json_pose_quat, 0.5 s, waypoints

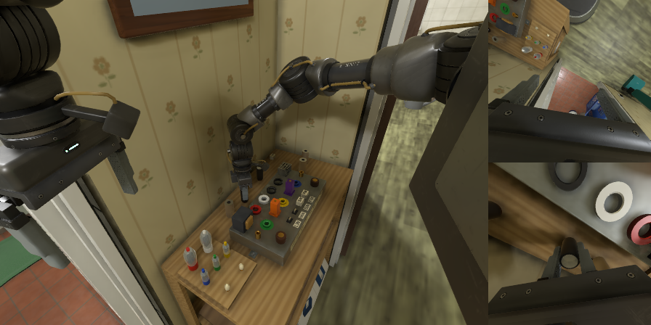R 533 -440 41, 1 0 -100, -47 88 0, 29. L 559 62 453, 0 0 -100, 0 100 0, 110. Base. Camera 308 203 671, 26 -77 -58, -96 -28 -6
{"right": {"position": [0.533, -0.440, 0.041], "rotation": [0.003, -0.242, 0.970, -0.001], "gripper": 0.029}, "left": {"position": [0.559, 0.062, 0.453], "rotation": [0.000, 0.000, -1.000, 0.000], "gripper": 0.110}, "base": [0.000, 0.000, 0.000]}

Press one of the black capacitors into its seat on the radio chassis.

{"right": {"position": [0.531, -0.440, 0.058], "rotation": [0.003, -0.254, 0.967, 0.000], "gripper": 0.000}}
